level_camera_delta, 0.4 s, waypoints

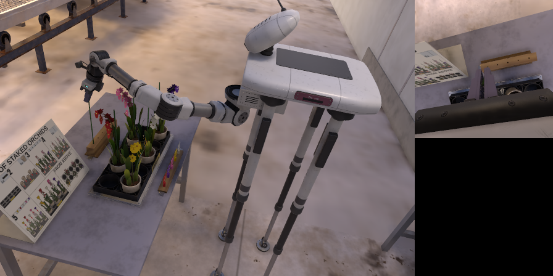R -447 796 1240, -34 94 6, 20 1 98, 4. Base. Camera 1107, 8 61 79, 99 -13 0

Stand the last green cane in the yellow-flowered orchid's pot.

R505440499501500500496 B500501500
